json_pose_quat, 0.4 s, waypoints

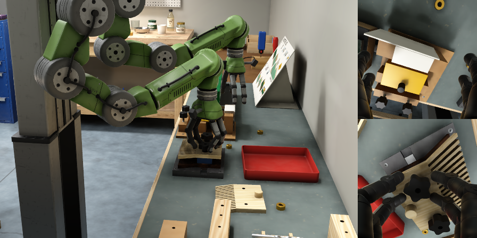R 367 31 87, 0 0 -100, -90 43 0, 36, tips 18 -26 147, 18 26 146, -18 26 146, -18 -25 147. L 443 407 144, 0 0 -100, 32 -95 0, 126, tips 18 74 147, 18 -74 147, -18 -74 147, -18 74 147. Base. Camera 444 -1295 620, -11 94 -32, 99 12 1
{"right": {"position": [0.367, 0.031, 0.087], "rotation": [0.001, -0.535, 0.845, 0.002], "gripper": 0.036, "thumb": [0.018, -0.026, 0.147], "index": [0.018, 0.026, 0.146], "middle": [-0.018, 0.026, 0.146], "ring": [-0.018, -0.025, 0.147]}, "left": {"position": [0.443, 0.407, 0.144], "rotation": [0.001, -0.987, -0.163, -0.001], "gripper": 0.126, "thumb": [0.018, 0.074, 0.147], "index": [0.018, -0.074, 0.147], "middle": [-0.018, -0.074, 0.147], "ring": [-0.018, 0.074, 0.147]}, "base": [0.000, 0.000, 0.000]}

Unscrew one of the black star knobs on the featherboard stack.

{"right": {"position": [0.367, 0.032, 0.087], "rotation": [0.001, -0.113, 0.994, 0.001], "gripper": 0.037, "ring": [-0.018, -0.026, 0.147]}}
